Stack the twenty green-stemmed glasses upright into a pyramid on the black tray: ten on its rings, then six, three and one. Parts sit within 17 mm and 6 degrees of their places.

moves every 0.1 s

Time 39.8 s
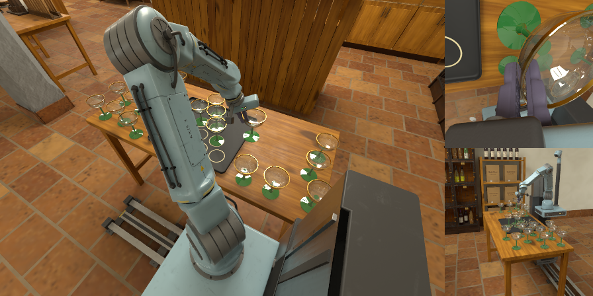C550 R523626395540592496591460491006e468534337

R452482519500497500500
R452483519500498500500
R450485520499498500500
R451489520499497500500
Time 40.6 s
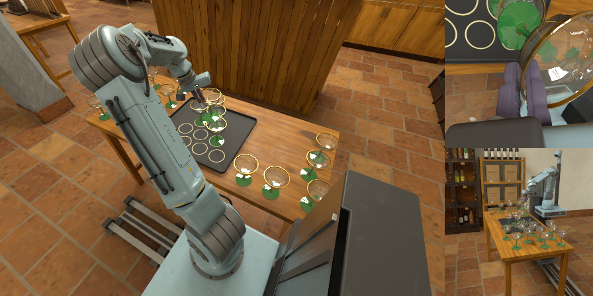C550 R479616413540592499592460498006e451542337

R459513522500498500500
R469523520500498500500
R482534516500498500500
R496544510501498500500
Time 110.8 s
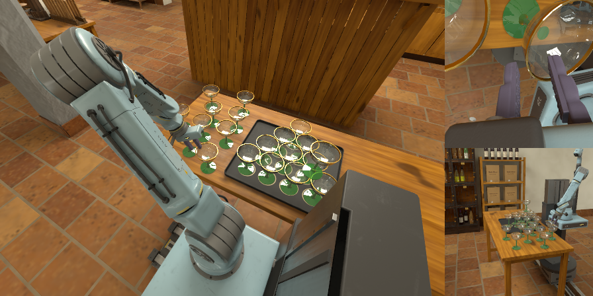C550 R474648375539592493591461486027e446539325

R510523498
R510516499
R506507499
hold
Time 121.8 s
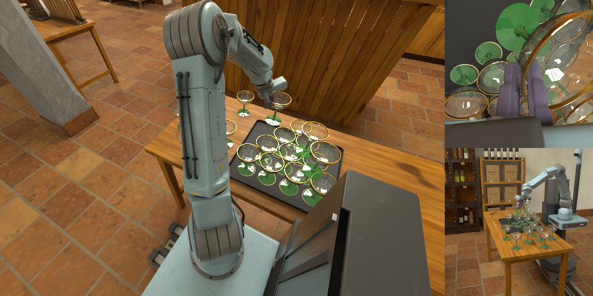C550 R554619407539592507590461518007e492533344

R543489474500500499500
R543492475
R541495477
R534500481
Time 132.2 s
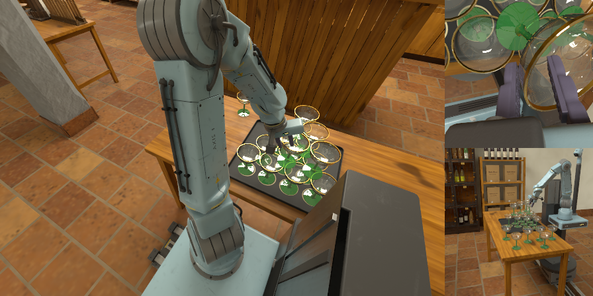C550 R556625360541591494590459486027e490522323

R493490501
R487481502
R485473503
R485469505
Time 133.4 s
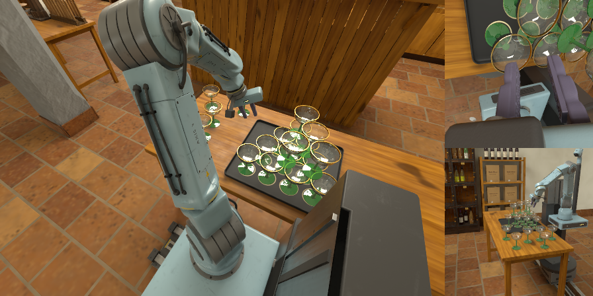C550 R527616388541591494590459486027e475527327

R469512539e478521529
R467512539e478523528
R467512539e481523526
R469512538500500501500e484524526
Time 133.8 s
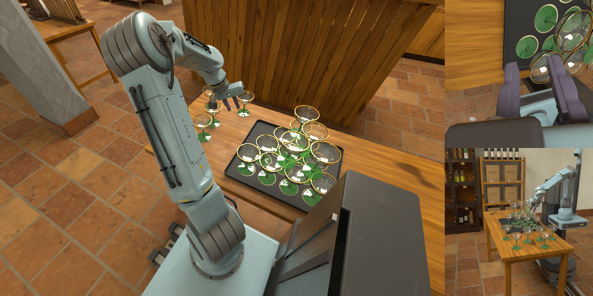C550 R511622407540591494590459486027e466537340

R469513537
R468514538
R468514539
R468515539
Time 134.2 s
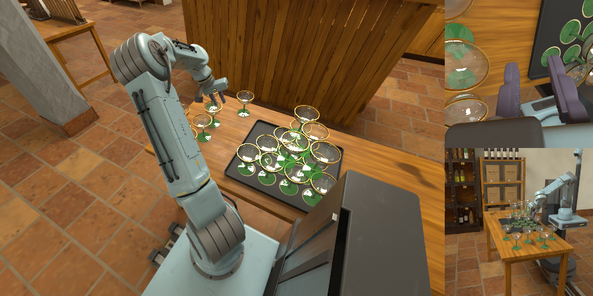C550 R497628424540592493591460486027e460549351

R469516537
R469516538501500501500
R470517538
R471518536
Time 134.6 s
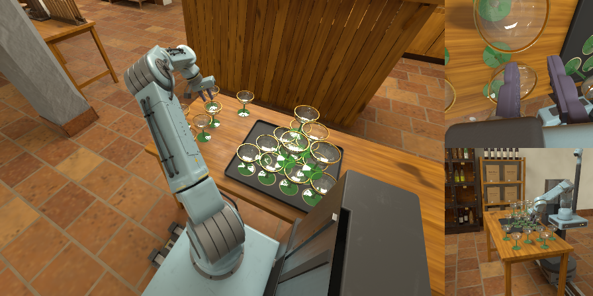C550 R483636440539592494591461486027e457564363

R476518529
R483517521
R492510510
R498503503
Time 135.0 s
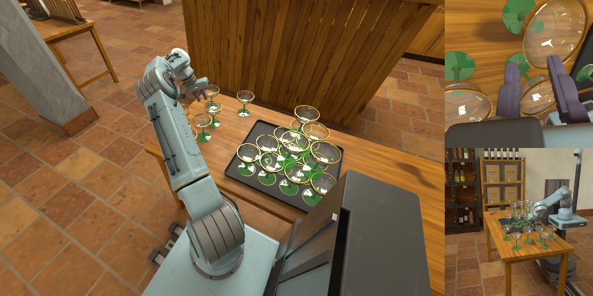C550 R477641447539592494591461486027e457576370

hold
hold
R502510498
R504520496
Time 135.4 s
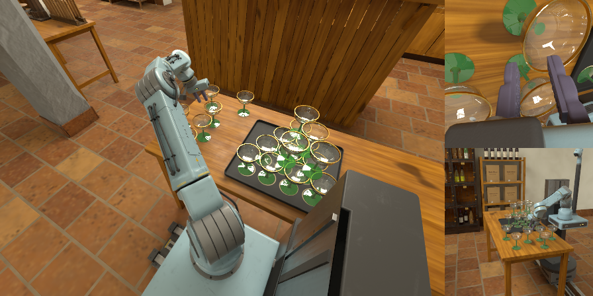C550 R478644447539592494591461486027e457577370

R507528496
R509528497
R511524498
R510516499
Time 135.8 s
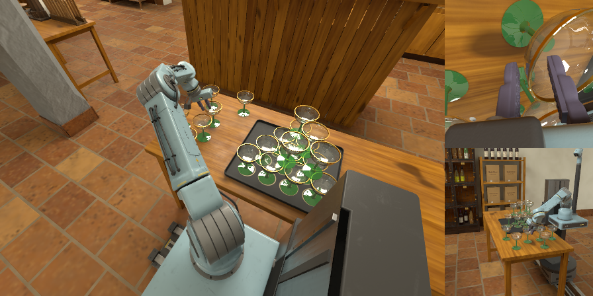C550 R481654446539592494591461486027e457580372

R506508499
R502502500
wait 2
R500500500500500500473
hold
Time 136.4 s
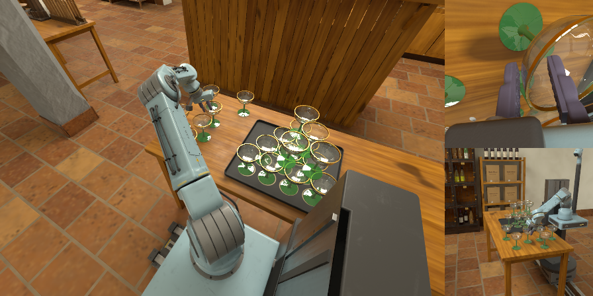C550 R483656446539592494591461486026e457580372

hold
hold
hold
R500501500
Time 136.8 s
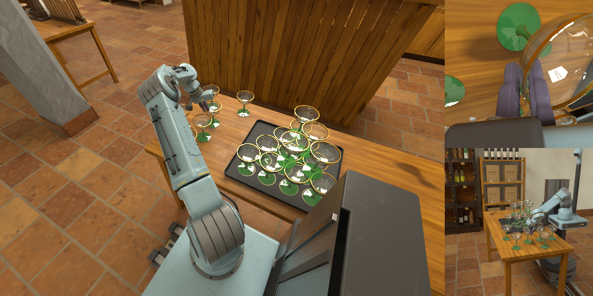C550 R483656446539592494591461486008e457580372

R500499500
R501490499
R505478497
R514466493
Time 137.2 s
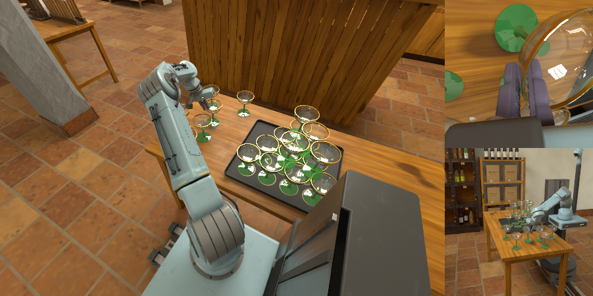C550 R484652445538592494591461486008e458577371

R522461488
R528463482
R532468478
R534472474e508468481
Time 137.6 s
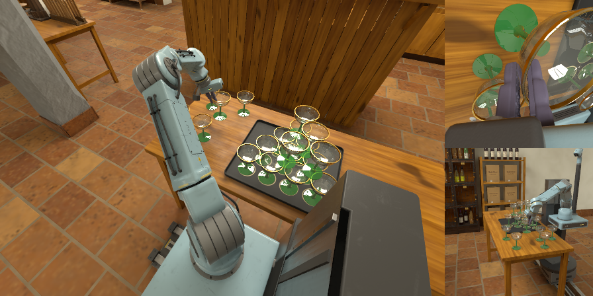C550 R493638439538592494591461486008e462562364

R535476471
R534480470
R534482469
R535484467
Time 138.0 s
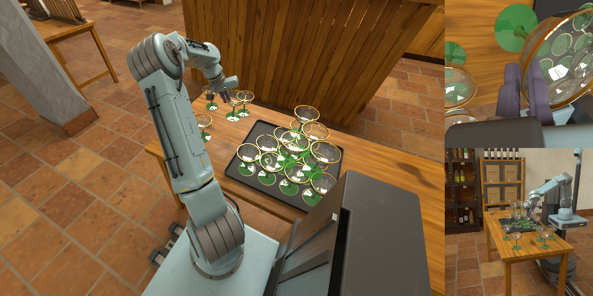C550 R511627425538592494591461486008e467549355

R535486467
R536487467
R536488467
R537488466
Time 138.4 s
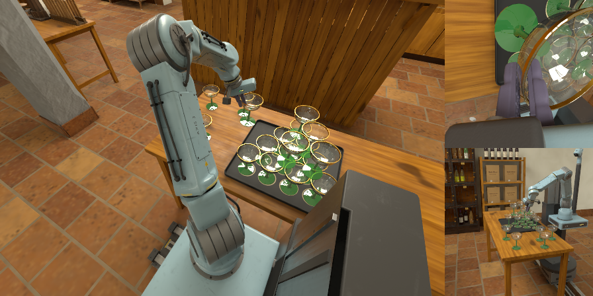C550 R526621410539592494591461486008e474538346

R536489467499500499500
R537491468
R537492468
R538493468
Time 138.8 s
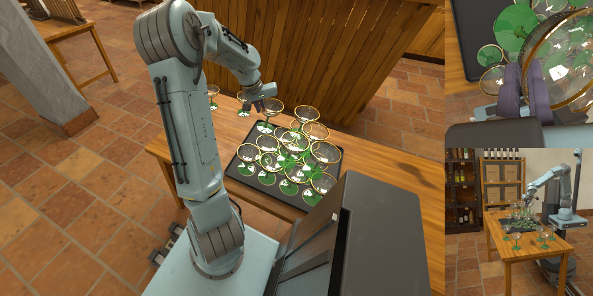C550 R543617395539592494591460486008e482531339

R536495469
R529499476
R520502483
R510503492
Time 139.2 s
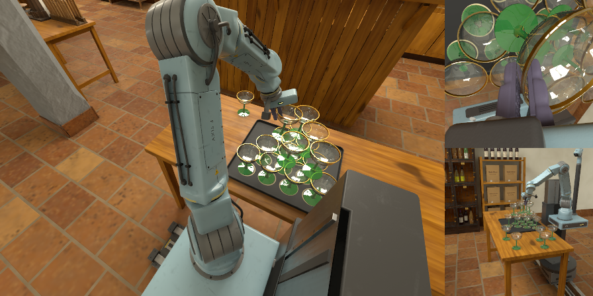C550 R555616385539592494591460486008e489528334

R503501497
R500500500500500499500
hold
hold
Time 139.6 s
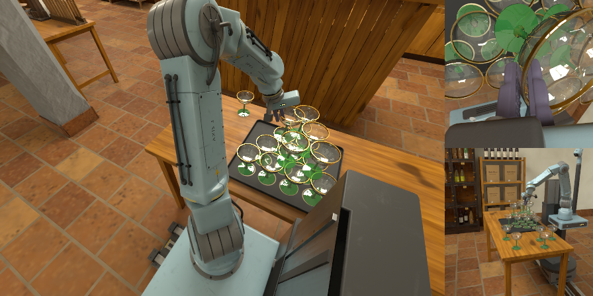C550 R556617384540592494590460486008e489528335

R499506499502500499500
R499512498503500497500
R499515498502500497500
R499516499501500498500
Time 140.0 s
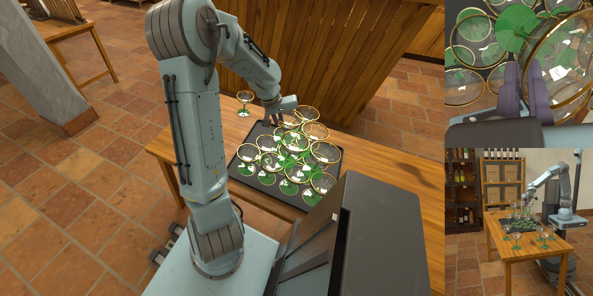C550 R556620383542591496589458485008e488528336

R499513500
R500509500
hold
R500501500
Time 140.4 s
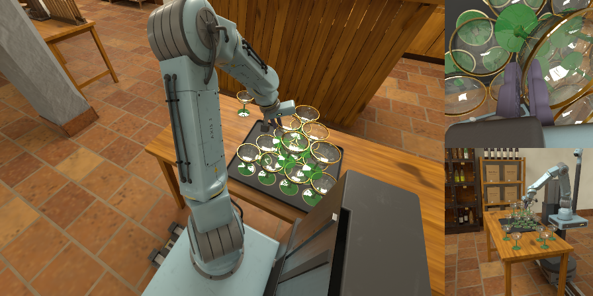C550 R556625383543590497589457485008e488530338

R499500500
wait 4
R500501500
hold
hold
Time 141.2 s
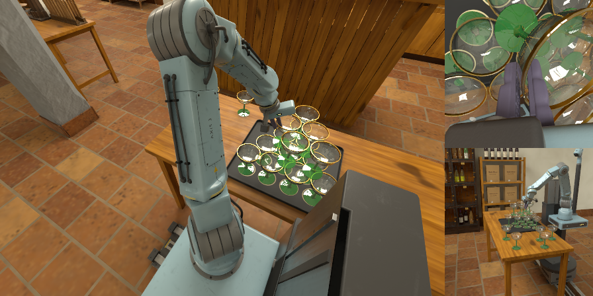C550 R556625383543590497589457485008e487530339

R500501500500500500519
hold
hold
hold
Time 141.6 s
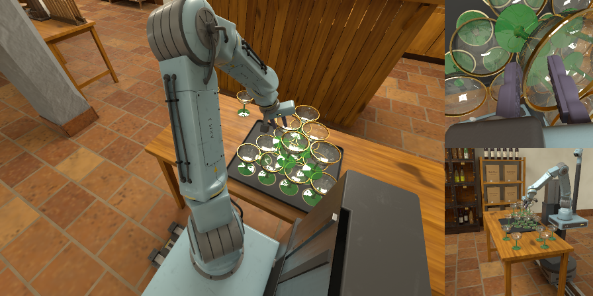C550 R556626383543590497589457485027e487530339

hold
hold
R496495500e494499497
R489485501
R484475503
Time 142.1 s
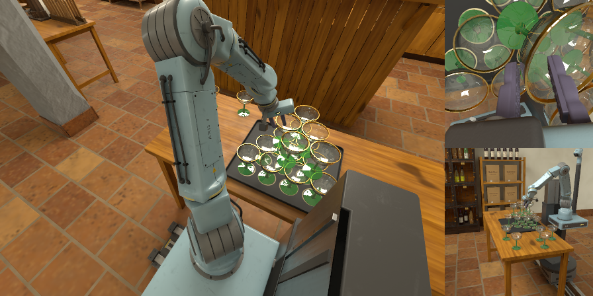C550 R554623383543590497589457485027e485529336

R483467503
R478469506
R468480511499499501500
R459493517499498501500
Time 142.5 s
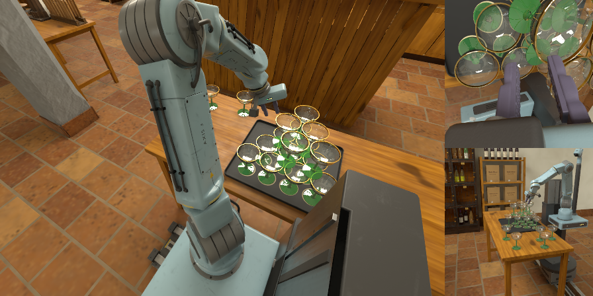C550 R543611387543590497589457485027e481526328

R454501519499497501500
R454507519499497501500
R454511520500497501500
R453514519500497501500
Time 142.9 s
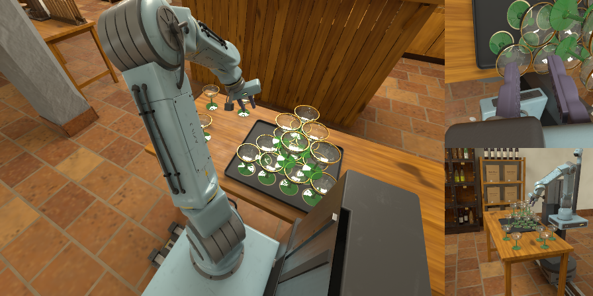C550 R523613395542591498590458490027e473528329

R453516519499497501500
R455518519499497501500
R456520518500497501500
R455521518500497501500
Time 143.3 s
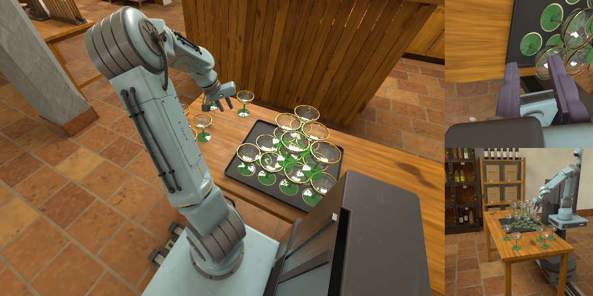C550 R502621403541591499591459494027e463534334

R456520518500497501500
R456520518499497501500
R454520518499497501500e475523512
R456521518
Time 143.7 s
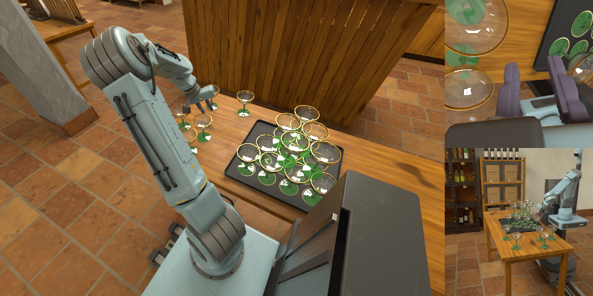C550 R483630411540592500592460499027e453544340

R457522517500498501500
R462522515500498501500
R472520512500498500500
R483515507
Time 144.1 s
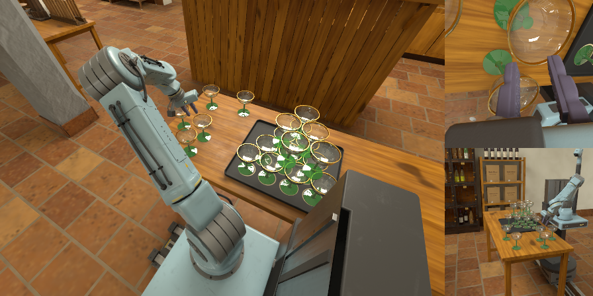C550 R466639418539592500592461501027e444554345

R493507503
R499501501
hold
hold
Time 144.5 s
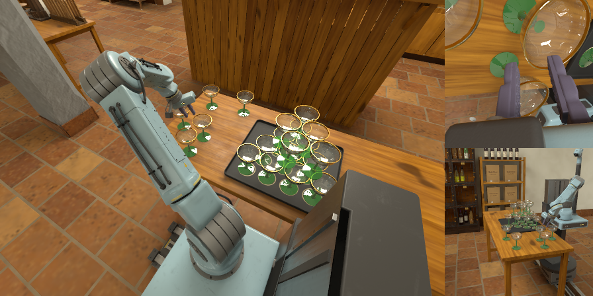C550 R465641419539592501592461502027e443555346

R503510499
R506520499
R508527500
R510528499
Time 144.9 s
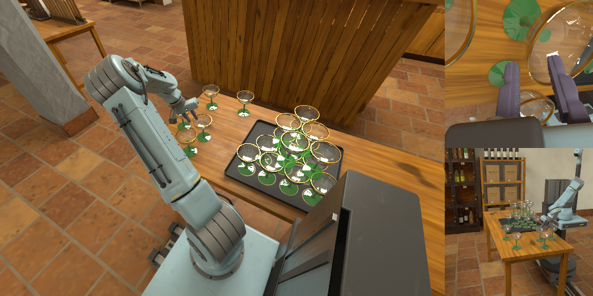C550 R467649419539592501592461502027e443558349

R510522500
R510516500
R506508500
hold
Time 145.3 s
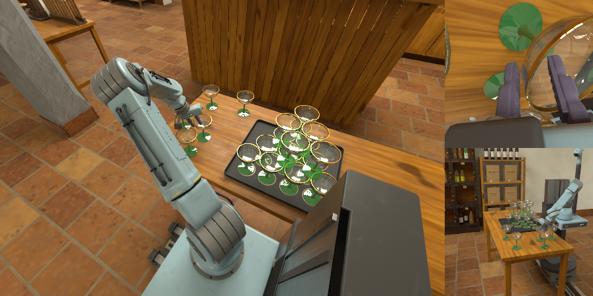C550 R471656419539592501592461502027e443561352

hold
hold
R500500500500500500473
hold
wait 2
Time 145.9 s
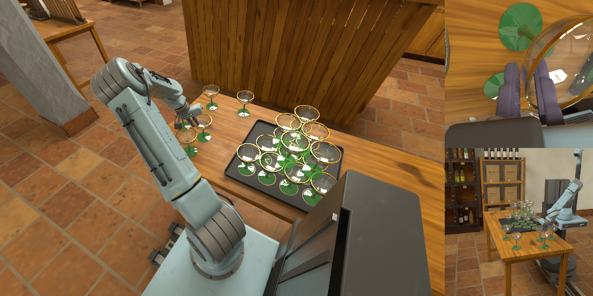C550 R471656419539592501592461502013e443561352

hold
hold
R501494499
R502482499
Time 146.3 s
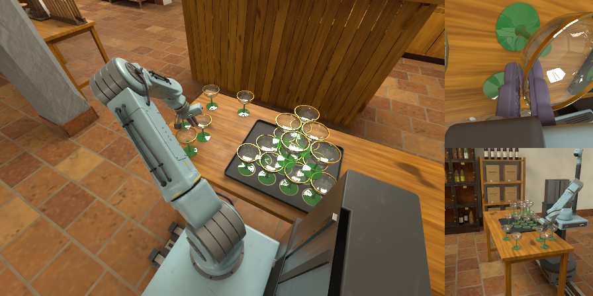C550 R471656418540592501592460501008e443561351

R510468495
R519460488
R527459482
R532462477
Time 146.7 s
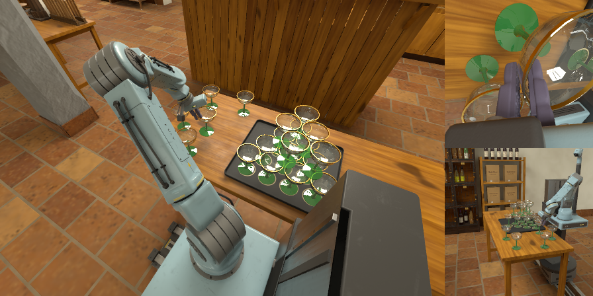C550 R478640414539592501592461502008e450549344

R535468474
R537471471
R538475470
R539478469
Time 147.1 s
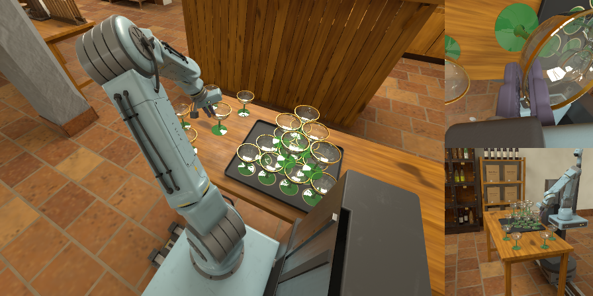C550 R494626401539592501592461502008e460535333

R540482469e521479476
R540484469500500499500e521481477
R542486468
R542488468
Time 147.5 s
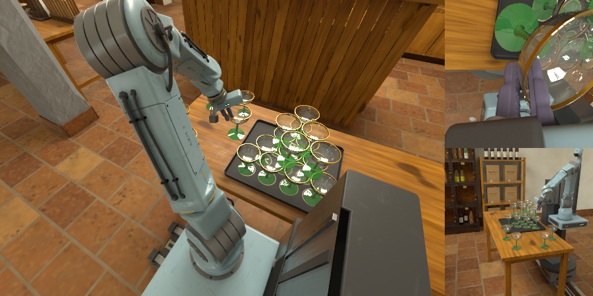C550 R510620389540592501592460502008e471526323

R542491468
R542493467
R538496471
R529501479
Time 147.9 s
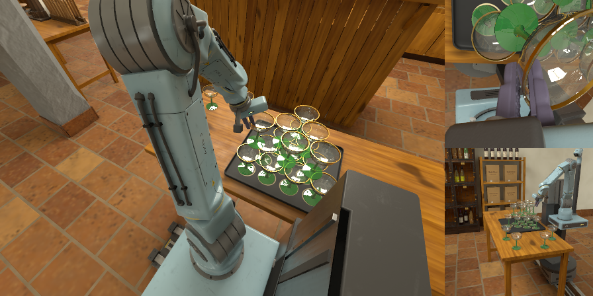C550 R530616374540592501592460501008e482520313

R518504487
hold
R501500499
hold
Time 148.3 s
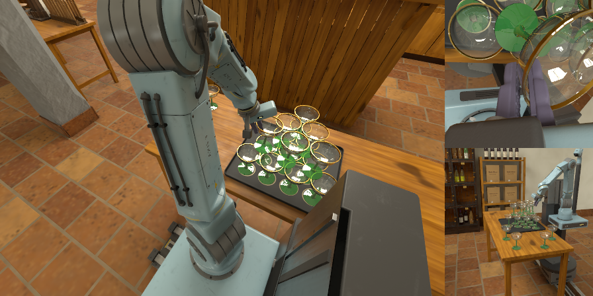C550 R535617370540592501592460501008e485519313

hold
R500505500501500498500
R500512499502500497500
R500515499
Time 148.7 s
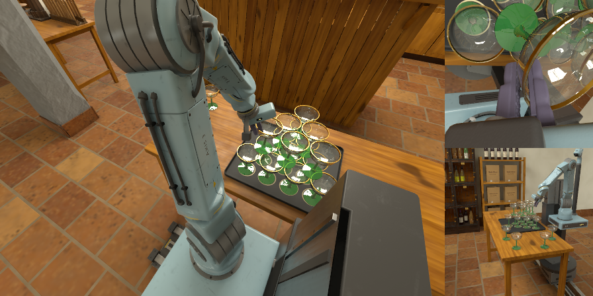C550 R535620370542591502591458501008e483520314

R500515499501500499500
R500511500
R500508500
R500504500
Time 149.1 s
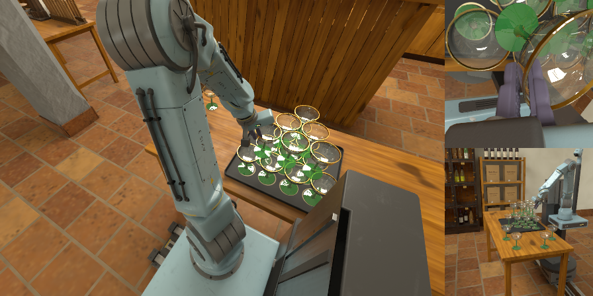C550 R535625370543590503590457501008e480522319

hold
hold
R500501500500500500518
hold
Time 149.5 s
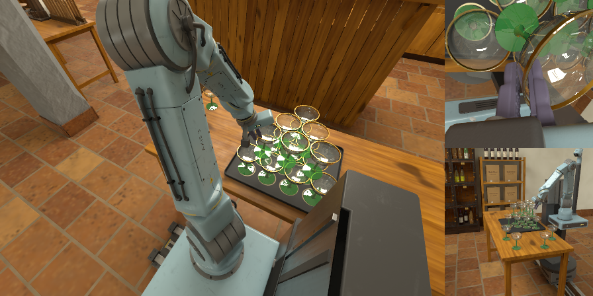C550 R535625370543590503590457501008e480522319

hold
hold
R499498500
R493489500
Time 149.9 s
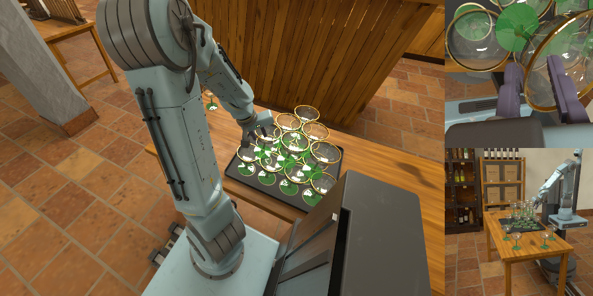C550 R535625370543590503590457501026e480522319

R486479500
R482470500
R480467501
R470475506499500501500e503495480
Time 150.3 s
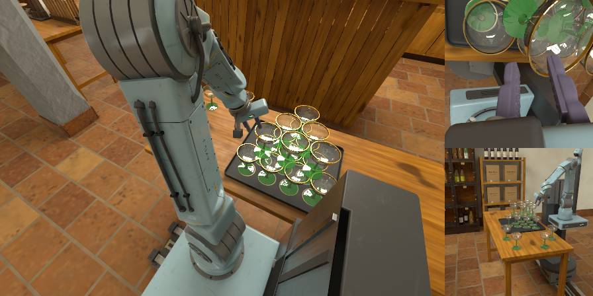C550 R527613370543590504590457500026e484518306

R460488512
R452500516
R451507516
R450513517499500501500
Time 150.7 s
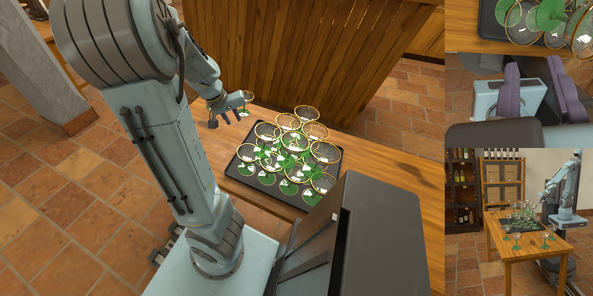C550 R510611375542591503591458501026e474520307

R451516516
R453519515
R452521515500500501500
R453522515
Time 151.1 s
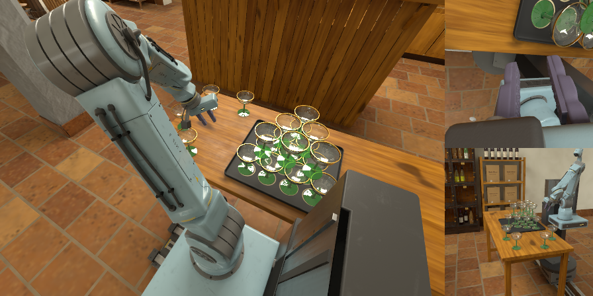C550 R489619382542591502591458501026e460527315

R454522515500500501500
R454522515500500502500
R454523514
R454524514499500501500
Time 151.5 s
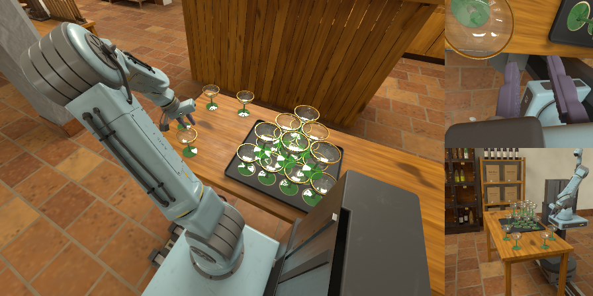C550 R466630390540592501592460501026e446537321

R456525514
R465523512
R475520508
R487512504
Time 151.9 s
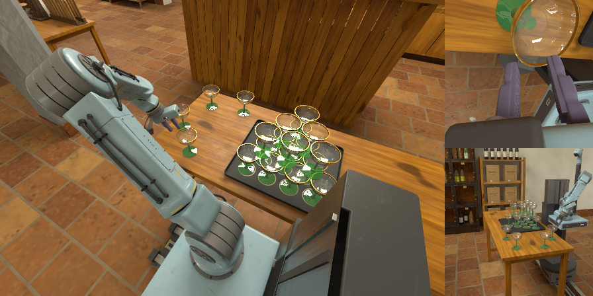C550 R450640395540592500592460502026e437547327

hold
hold
hold
hold
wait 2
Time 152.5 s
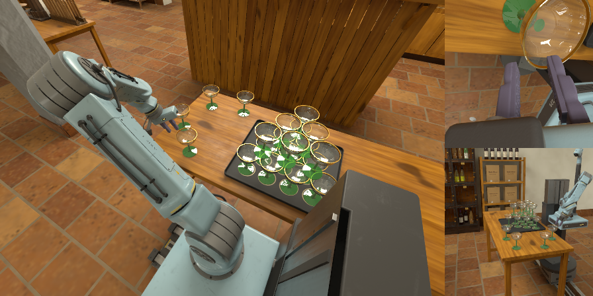C550 R449641395539592501592461502026e436548327

R501499500
hold
hold
hold
R503510500
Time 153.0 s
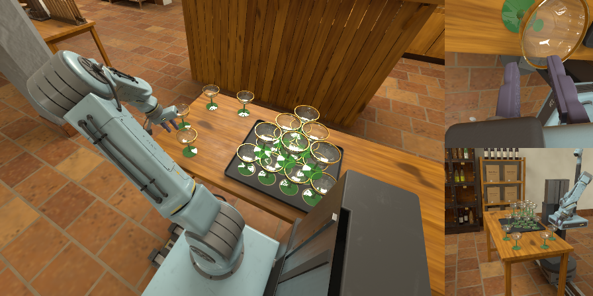C550 R449641395539592501592461502026e436547327

R506520500
R507527500
R508528500e492514510
R510523500e495511508
